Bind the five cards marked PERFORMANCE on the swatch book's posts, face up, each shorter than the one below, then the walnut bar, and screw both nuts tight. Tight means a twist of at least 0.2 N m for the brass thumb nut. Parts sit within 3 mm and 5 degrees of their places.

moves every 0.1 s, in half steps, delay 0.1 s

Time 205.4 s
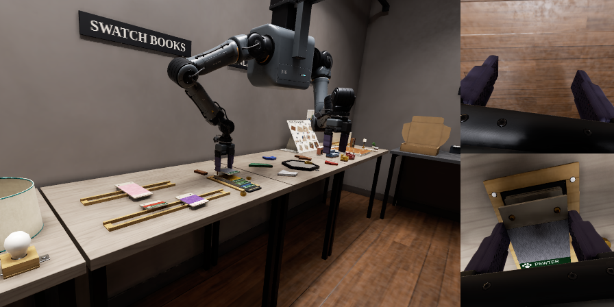C512 R497588555500600501569500572075e453479501 L608546499500600500583500556094e622522583

R500520500
R500514500
R500510500
hold
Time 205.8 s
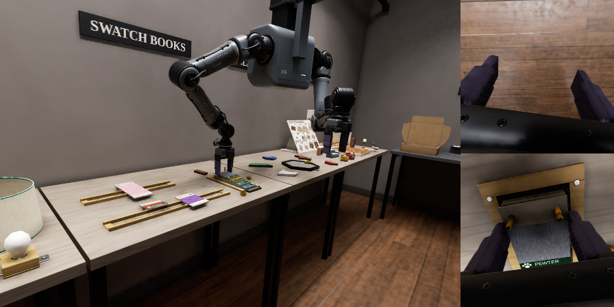C512 R497592555500600501569500572075e455481502 L608546499500600500583500556094e622522583

hold
hold
R500500500500500500511
hold
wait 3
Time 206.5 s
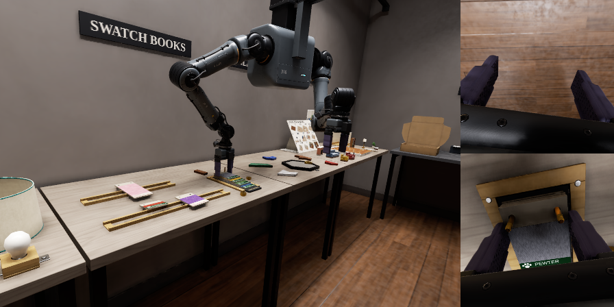C512 R497593555500600501569499572075e455481502 L608546499500600500583500556094e622522583

hold
R500488500
R500466500
R490444489
